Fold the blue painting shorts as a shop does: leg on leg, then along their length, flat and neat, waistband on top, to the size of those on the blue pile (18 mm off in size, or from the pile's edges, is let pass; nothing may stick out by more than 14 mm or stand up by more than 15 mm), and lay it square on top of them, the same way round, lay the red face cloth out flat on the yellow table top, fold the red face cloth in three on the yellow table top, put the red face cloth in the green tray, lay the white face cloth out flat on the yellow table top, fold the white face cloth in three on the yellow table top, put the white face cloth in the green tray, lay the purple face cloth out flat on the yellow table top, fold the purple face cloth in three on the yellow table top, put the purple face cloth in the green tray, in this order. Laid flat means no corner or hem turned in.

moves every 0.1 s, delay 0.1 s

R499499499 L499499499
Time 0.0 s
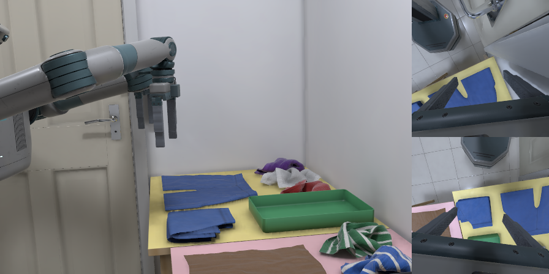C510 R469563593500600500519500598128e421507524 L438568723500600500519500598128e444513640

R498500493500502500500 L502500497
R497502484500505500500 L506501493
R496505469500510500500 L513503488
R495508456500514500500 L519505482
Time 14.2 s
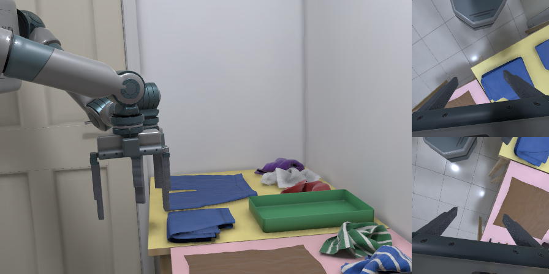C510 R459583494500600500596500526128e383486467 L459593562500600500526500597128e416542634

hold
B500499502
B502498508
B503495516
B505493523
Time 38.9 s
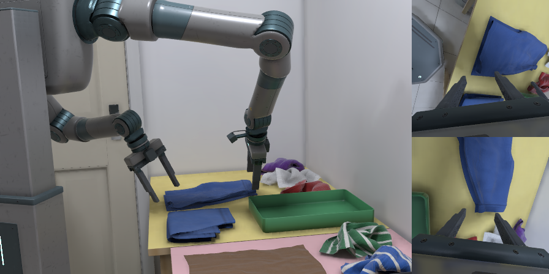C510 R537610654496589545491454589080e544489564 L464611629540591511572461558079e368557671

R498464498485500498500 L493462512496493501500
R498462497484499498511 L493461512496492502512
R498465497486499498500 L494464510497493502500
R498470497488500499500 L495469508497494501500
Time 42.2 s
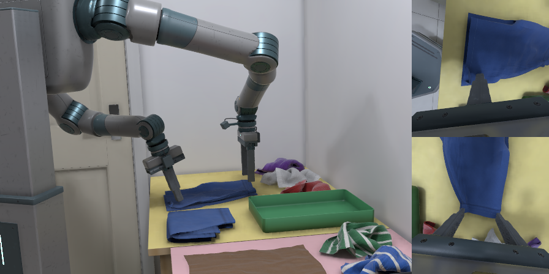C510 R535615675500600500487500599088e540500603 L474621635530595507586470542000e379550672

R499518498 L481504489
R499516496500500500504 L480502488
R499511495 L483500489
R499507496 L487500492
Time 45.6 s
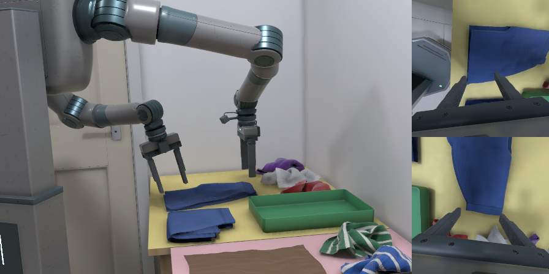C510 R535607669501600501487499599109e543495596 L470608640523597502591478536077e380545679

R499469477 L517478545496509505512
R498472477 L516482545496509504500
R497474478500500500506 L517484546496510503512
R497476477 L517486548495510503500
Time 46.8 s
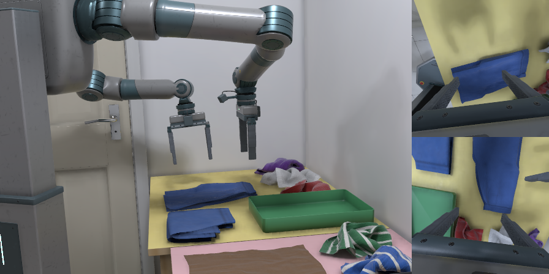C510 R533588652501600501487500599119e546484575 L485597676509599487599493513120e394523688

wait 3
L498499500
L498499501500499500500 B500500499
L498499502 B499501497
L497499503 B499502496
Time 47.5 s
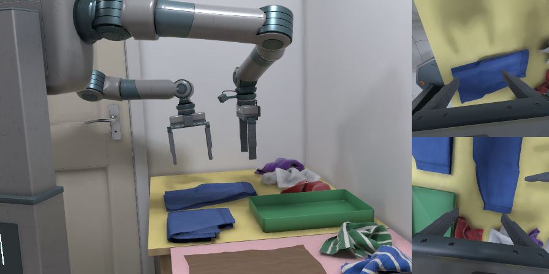C510 R534588651501600500487500599119e546484575 L485597676509599487599493513120e394523688

L497498504500499500500 B499502496
L496498505 B499502495
L496499506500498500500 B499502493
L496499507500498500500 B499502492
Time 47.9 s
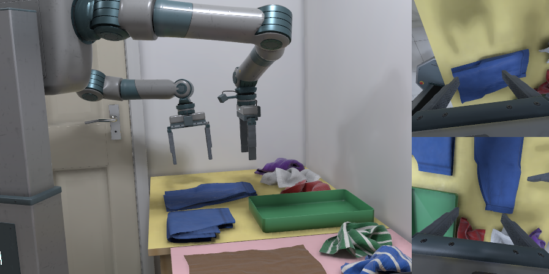C510 R534588649501600500488500599119e545484573 L485597676509599487599493513120e394523688

L496499508500498500500 B498502491
L495499509500497500500 B498503491
L494498509 B498504490
L494498511500497500500 B498504489
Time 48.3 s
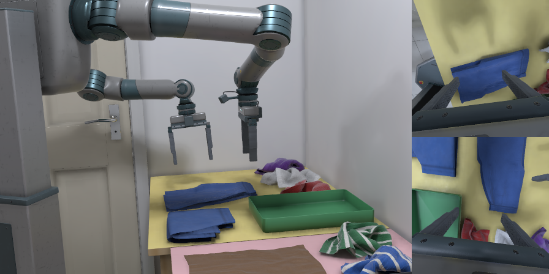C510 R534588644501600500491500600119e543484568 L485597675508599487599493513120e394523688

L494499512500497500500 B498504487
L494499513500497500500 B498504487
L494499513500496500500 B497505486
L493499515500496500500 B497505485
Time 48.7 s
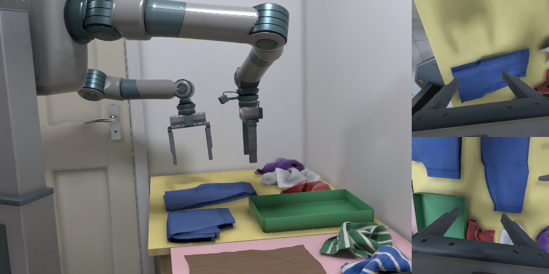C510 R534588638501600500495500600119e541484562 L485597675508599487599494513120e394523689

L492498515501496499500 B497505484
L492498517501496499500 B497505484
L492499517500496500500 B497506483
L492499518500495500500 B497506482
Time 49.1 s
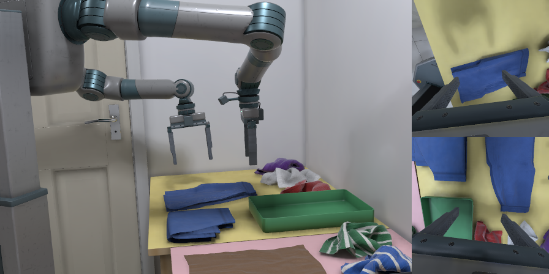C510 R534588630501600500500500600119e537484554 L485597675509599487599493513120e394523691

L491499519500495500500 B496506481
L491499520500495500500 B496506480
L491499520500495500500 B496507480
L490499521500495500500 B496507479
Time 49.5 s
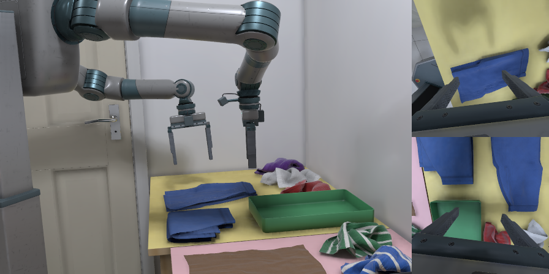C510 R533588620501600500505500600119e532484544 L485597675509599487599493513120e394523692

L490499522500495500500 B496507479
L490499522500495500500 B496507478
L490499522500494500500 B496507477
L490499522500494500500e491497511 B496508477
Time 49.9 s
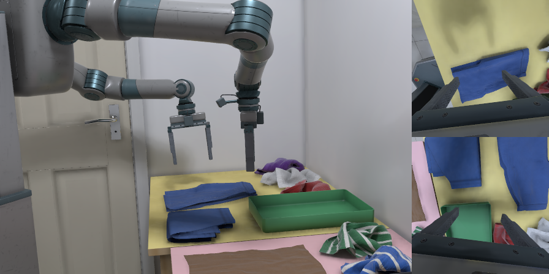C510 R532588610501600500512500599119e525484534 L485597675508599487599493512120e394523694

L489498523500494500500e491496512 B496508477
L489499525500494500500 B496508476
L489499525500494500500 B496508476
L489499525501494500500 B495508476
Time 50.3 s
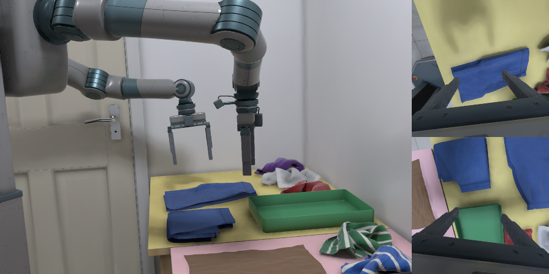C510 R529588598501600500519500598119e518484523 L485597675508599487599493512120e395522697

L489499525500494500500 B495508475
L489498526500493499500 B495508475
L489498526500493499500 B496508475
L488499526500493500500 B496508475
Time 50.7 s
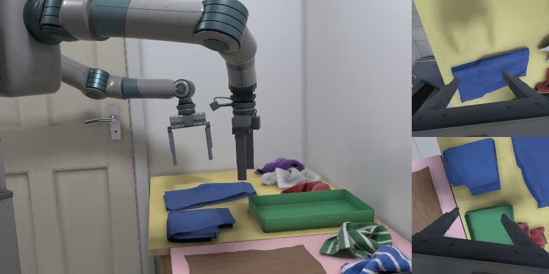C510 R526588586501600500526500597119e509484512 L485597675509599487599493513120e395522699

L489499526500494500500 B496508474
L489499526500494500500 B495509474
L489499526500494500500 B495509475
L488499526500493500500 B495508475
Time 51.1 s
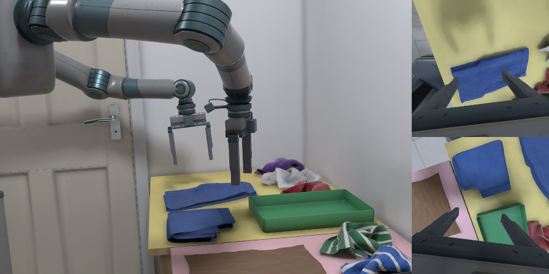C510 R522588574501600500533500594119e499484502 L485597675508599487599493512120e396523702

L488499527500493500500 B495508475
L489499526500493500500 B495508474
L489499526500494500500 B496509474
L488499526500494500500 B496508475
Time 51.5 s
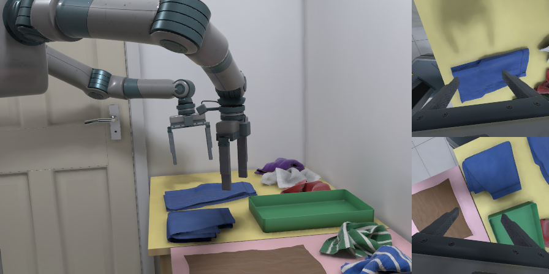C510 R516588562501600500541500591119e488484492 L485597675509599487599493513120e396523705

L488499526500494500500 B495508476
L488499526500494500500 B495508476
L489499525501494500500 B496508475
L489499525501494500500 B496508475
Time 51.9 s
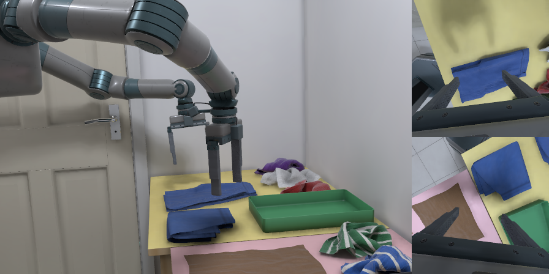C510 R510588552501600500547500588119e477484483 L485597675508599487599493512120e397523708

L490499525500494500500 B495508476
L490499524500494500500 B495508477
L489499524500494500500e489497514 B496507478
L490499523500494500500 B496507478
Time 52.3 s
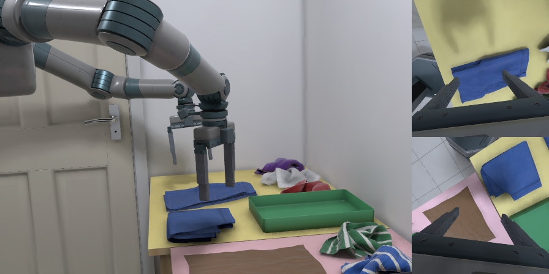C510 R504588542501600500553500585119e465484476 L485597675508599487599493512120e398523710

L490499523500494500500 B496507478
L491499522500495500500 B496507479
L490499522500495500500 B497507480
L491499521500495500500 B497507480
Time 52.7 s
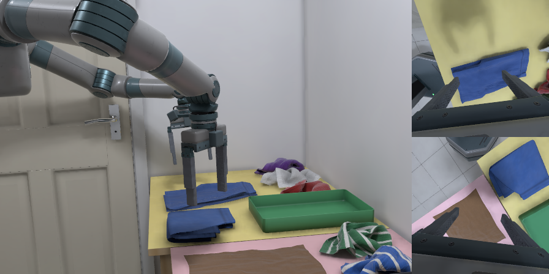C510 R497588533501600500559500581119e455484470 L485597675508599487599493512120e399523713

L491499521500495500500 B496506480
L491499520500495500500 B496506481
L491499519500495500500 B497506483
L492499518500495500500 B497506483
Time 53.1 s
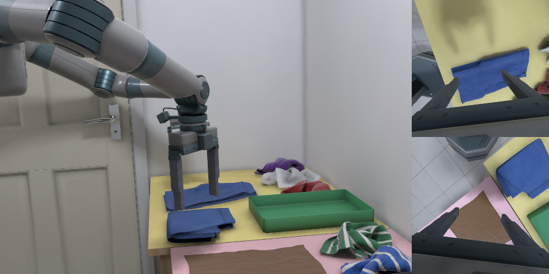C510 R491588526501600500563500577119e445484465 L485597675508599487599493513120e400523716

L493499518500496500500 B497505484
L493499517500496500500 B497505484
L493498515500496499500 B497505485
L493499514 B497505486
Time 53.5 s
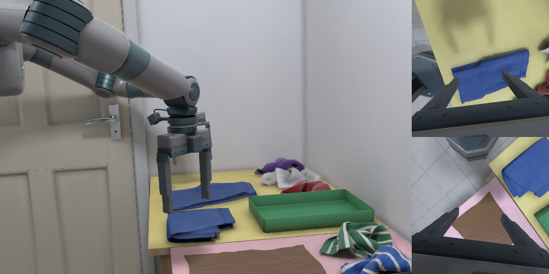C510 R486588520501600500567500574119e436484461 L485597676508599487599493513120e401523718

L493499514500497500500 B498504488
L494500514500497500500 B498504488
L495500512500497500500 B498503489
L495499511500497500500 B498503490
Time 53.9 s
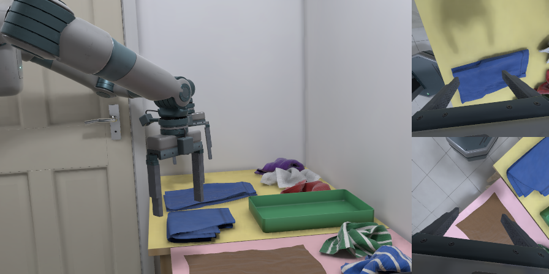C510 R481588515501600500570500572119e429484459 L485597676509599487599493513120e401523720

L495498510 B498503491
L495499509500498500500 B498503492
L496499509500498500500 B499502493
L496499508500498500500 B499502494
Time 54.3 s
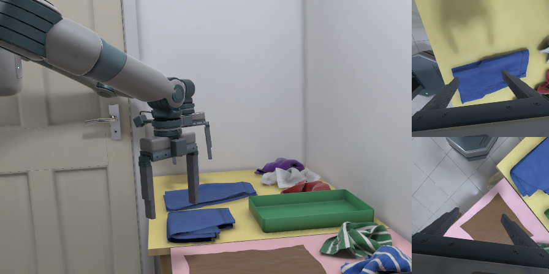C510 R478588512501600500571500570119e424484457 L484597676509599487599493513120e401523721

L497499506 B499502494
L497499505500499500500 B499502496
L497499504 B500501497
L498499503500499500500
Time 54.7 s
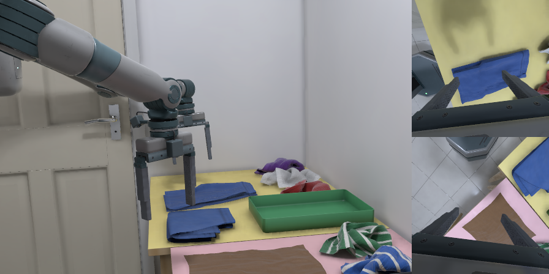C510 R476588511501600500573500569119e421484456 L484597676509599487599493513120e402523722

L499499502 B500500499
hold
hold
hold
hold
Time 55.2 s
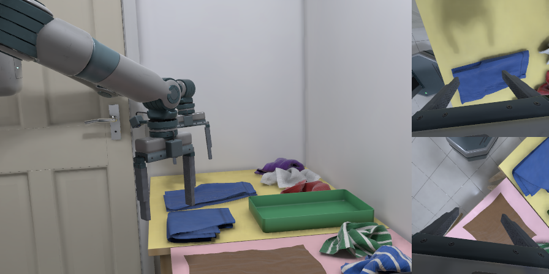C510 R476588511501600500573500569119e420484456 L485597676508599487599493514120e402523722

Le499510493
Le497518488
Le495525483
Le495525481
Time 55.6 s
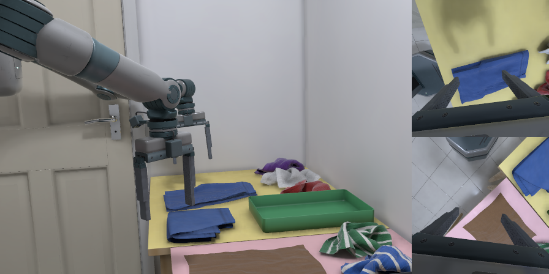C510 R476588511501600500573500569119e420484456 L485597676508599487599493513120e401526721

Le495525480
Le496524479
Le497521480
hold
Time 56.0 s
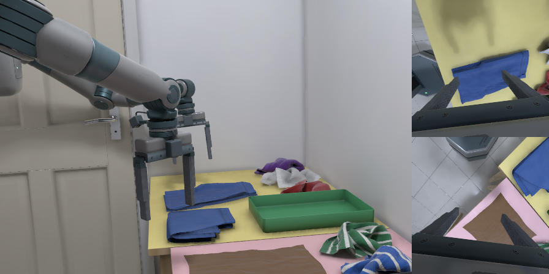C510 R476588511501600500573500569119e421484456 L485597676508599487599493513120e399534715

hold
hold
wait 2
R499499503501500500500
R499500509502501500500
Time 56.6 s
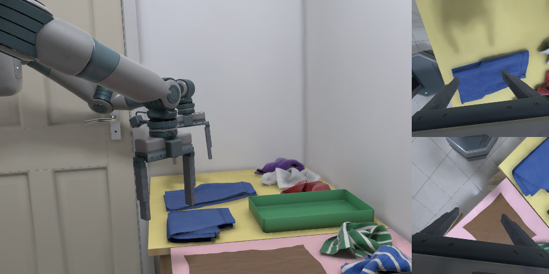C510 R476588511501600500573500569119e421484456 L485597677508599487599493514120e398537712

R499500517505502501500
R498501527507503501500
R498500537510504502500
R498500548513506503500
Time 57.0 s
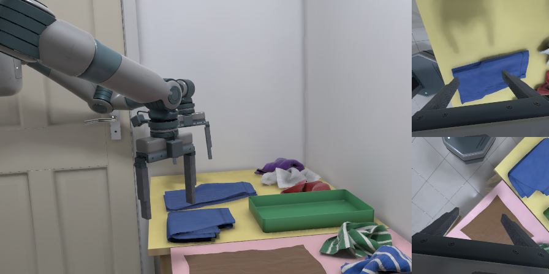C510 R476588515500600504574497567119e422485457 L485597677509599488599493514120e398537712

R498499558517508504500
R498497567519509505500
R498493576522511506500
R498489583524513508500e520513519
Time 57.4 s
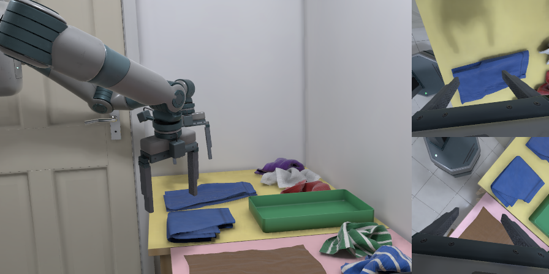C510 R476589533497598522580489560119e426488460 L485597677509599488599493514120e398537712

R498484590526515510500
R499479595527517511500
R501473599529520513500
R503467600530522516500e520522527
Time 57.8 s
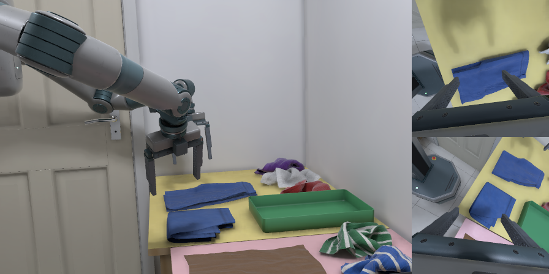C510 R476584562494587549589483541119e432493466 L485597677509599488599493514120e398537712

R507461600531524519500e520524530
R511456598531526522500e520526533
R516453595531528525500e518531535
R521452589531529528500e516532536
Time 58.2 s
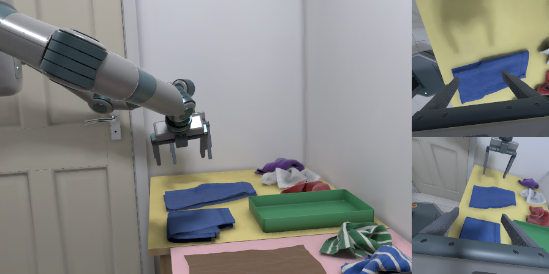C510 R480573595496563577599493511119e439500476 L485597677509599488599493514120e398537712

R527453582531531531500e514535539
R532458573529532535500e511536540
R535465565527533538500e508538541
R538474557525533541500e506540544
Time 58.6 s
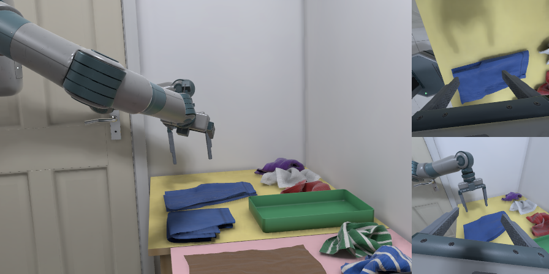C510 R489558624510533594594529480119e445510488 L485597677509599488599493514120e398537712

R538485549523533543500e503540544
R536498542521533546500e500540545
R532514536519534550500e497540547
R526529533516534553500e495541550
